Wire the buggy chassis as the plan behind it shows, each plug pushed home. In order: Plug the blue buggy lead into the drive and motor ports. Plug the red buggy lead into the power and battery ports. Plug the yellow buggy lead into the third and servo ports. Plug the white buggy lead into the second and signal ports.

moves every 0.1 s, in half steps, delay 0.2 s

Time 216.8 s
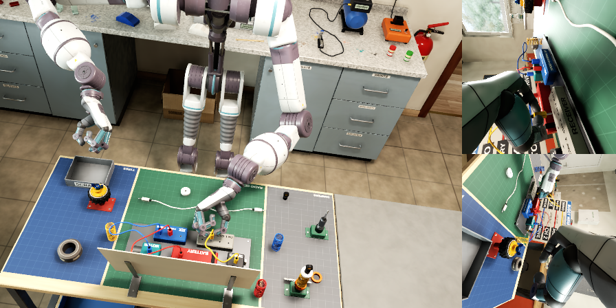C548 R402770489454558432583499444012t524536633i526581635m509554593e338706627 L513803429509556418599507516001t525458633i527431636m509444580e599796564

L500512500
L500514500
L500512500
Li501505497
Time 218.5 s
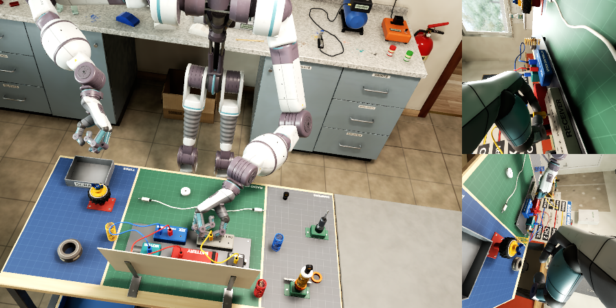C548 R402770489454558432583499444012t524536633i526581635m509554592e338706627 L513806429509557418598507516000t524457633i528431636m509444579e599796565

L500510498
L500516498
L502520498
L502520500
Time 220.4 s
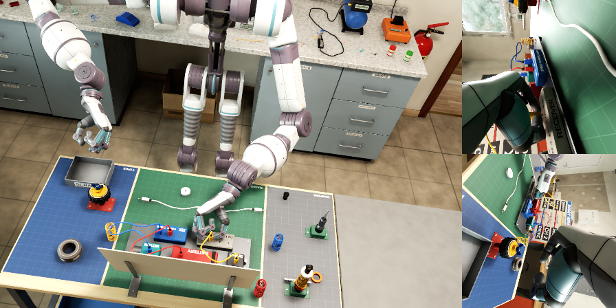C548 R402770489454558432583499444012t524536633i526581635m509554593e338706627 L513810429509557418598507516000t523457633i527431636m509444579e599797565

L505466497497500514500t500501500
L504478501498500510500i500499499
L502490500t500504499i499496499
Lt500508500i498489499m500501506
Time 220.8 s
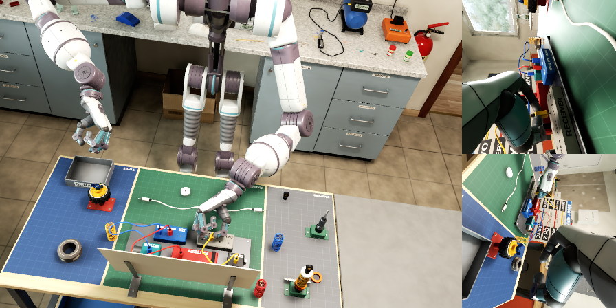C548 R402770489454558432583499444012t524536633i526581635m509554593e338706627 L514804428505556417598515516002t523459633i528429637m509444579e601796565

Lt500506500i498491499m500502509
Lt501496501i500505500m499501513
Lt501496500i500505500
Lt501496500i501505500
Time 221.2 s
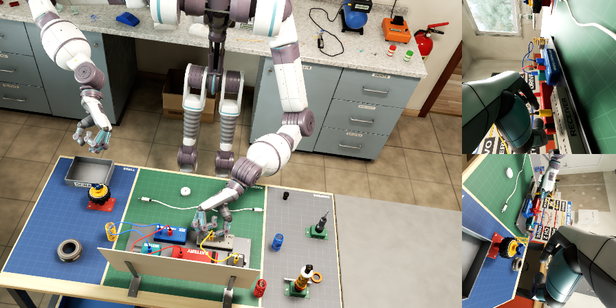C548 R402770489454558432583499444012t524536633i526581635m509554592e338706627 L514803428504556417597516516012t523465633i526420635m509446586e602796565

Lt500497500i500504500m500500501
Li501505500
Lt500497500i500501500
Lt500496500
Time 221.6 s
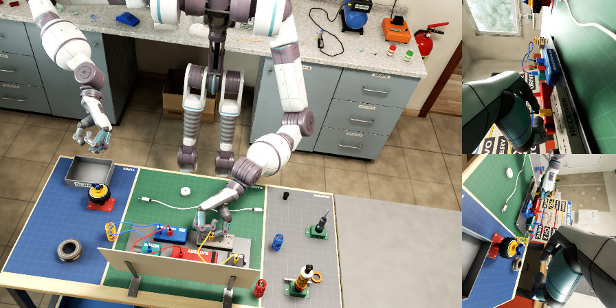C548 R402770489454558432583499444012t524536633i526581635m509554593e338706627 L514803428504556417597516516004t524460633i527427636m508446593e602796565

Lt500496500
Lt500495500
Lt500500499i500501499
Lt501494496i502509496m500500498
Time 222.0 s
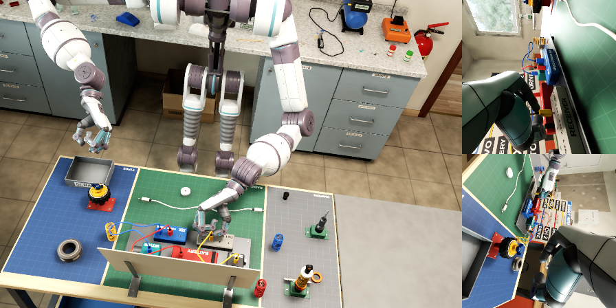C548 R402770489454558432583499444012t524536633i526581635m509554592e338706627 L514803428504556417597516516000t524456634i527427636m508446593e602796565

Lt502488493i503514493m500501496
L500504500t502486493i503514492
L500510500m500500496e495502505
L500516500t502488494i501512493m500500496e495504505
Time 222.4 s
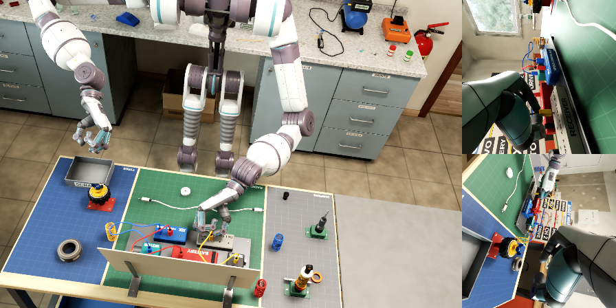C548 R402770489454558432583499444012t524536633i526581635m509554592e338706627 L514803428504556417597516516000t524455633i528429635m508446591e602796565

L500520500t502486493i501515492m500500496e497504505
L500524498t504483491i503517490m500500496e499504504
L500526498t505481490i504519489m501500496e499502504
L502526498t506479488i505521487m501500496e501502504
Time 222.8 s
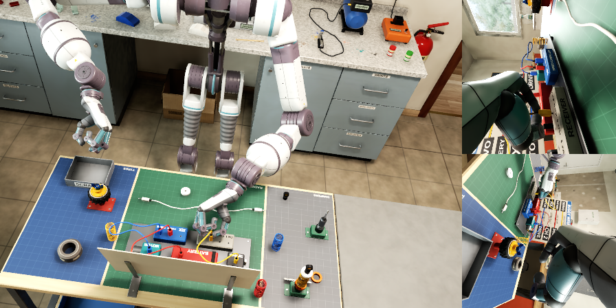C548 R402770489454558432583499444012t524536633i526581635m509554593e338707627 L514804429504556417597516516000t522454633i527429635m508446586e601796566

Lt506477486i505523485m500499497e501502504
L500518500m500499498
Lm500498498
hold
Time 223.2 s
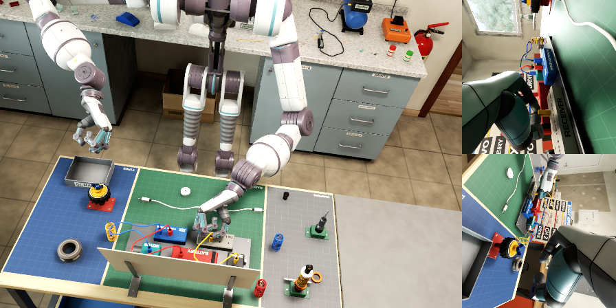C548 R402770489454558432583499444012t524536633i526581635m509554593e338707627 L514805428504556417597517516000t521454633i527429635m509445580e601796566

L500514500
L500504500
L500500500t503488494i502512494
Lt499500500i500501500
Lt500501500i500499500
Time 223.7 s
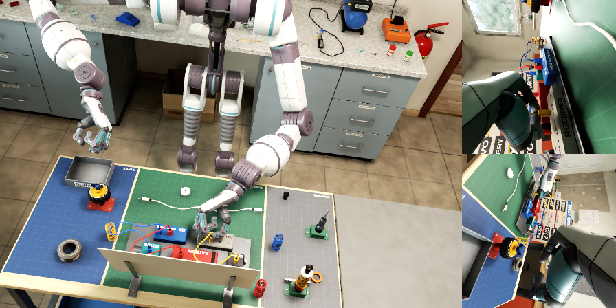C548 R402770489454558432583499444012t524536633i526581635m509554593e338707627 L514805428504556417597516516000t521454633i527429635m509444579e601796566

hold
Lt501501500i500499500
Lt501502500i500499500
Lt500506500i499495500m500500501
Lt502508501i499492500m500501506
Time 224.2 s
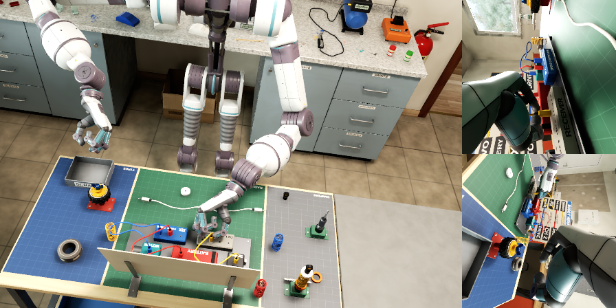C548 R402770489454558432583499444012t524536633i526581635m509554593e338706627 L514805428504556417597516516000t520455633i527428635m509444579e601796566

Lt503506500i499494500m500500507
Lt503502500i500498500m499500507
Lm499500507
Lm500501506
